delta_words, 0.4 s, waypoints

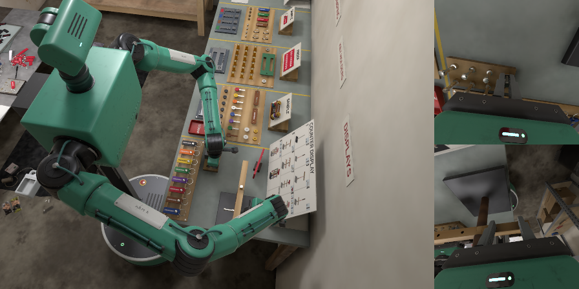R 109 1152 353, -48 88 8, -16 0 -99, 50. L -1 1259 652, 1 100 1, -17 1 -99, 10. Base. Camera 1299, 1 85 52, 100 -1 0

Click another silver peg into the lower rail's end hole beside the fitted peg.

R right 0 tipaway 0 L right 5 up 103 near 63 tipnear 4 tipright 25 close 9 B500500500
